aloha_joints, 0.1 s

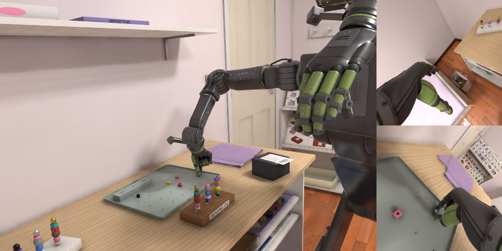R joints 84 75 -123 99 -105 88 -8, 277 -510 24, 0 0 -100, -79 -61 0, 2, tips 15 35 125, 16 58 126, 7 44 70, -10 40 62, -21 40 56. L joints 81 42 -41 105 60 -109 43, 509 228 403, 0 0 -100, -100 0 0, 96, tips 15 12 123, 21 -106 124, 4 -106 125, -13 -107 122, -28 -104 102. Torso joints 446. Base. Camera 934 502 511, -51 -83 -22, -84 53 -7
[1.408, 0.735, -0.720, 1.833, 1.053, -1.909, 0.755, 1.00, 0.015, 0.012, 0.123, 0.021, -0.106, 0.124, 0.004, -0.106, 0.125, -0.013, -0.107, 0.122, -0.028, -0.104, 0.102, 1.464, 1.308, -2.147, 1.720, -1.835, 1.544, -0.143, 0.02, 0.015, 0.035, 0.125, 0.016, 0.058, 0.126, 0.007, 0.044, 0.070, -0.010, 0.040, 0.062, -0.021, 0.040, 0.056, 0.446, 0.000, 0.000, 0.000]

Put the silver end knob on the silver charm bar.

[1.408, 0.734, -0.721, 1.832, 1.053, -1.909, 0.755, 1.00, 0.015, 0.012, 0.123, 0.021, -0.106, 0.124, 0.004, -0.106, 0.125, -0.013, -0.107, 0.122, -0.028, -0.104, 0.102, 1.463, 1.307, -2.147, 1.718, -1.835, 1.539, -0.144, 0.00, 0.016, 0.045, 0.122, 0.018, 0.048, 0.123, 0.007, 0.044, 0.067, -0.010, 0.040, 0.060, -0.021, 0.040, 0.055, 0.446, 0.000, 0.000, 0.000]
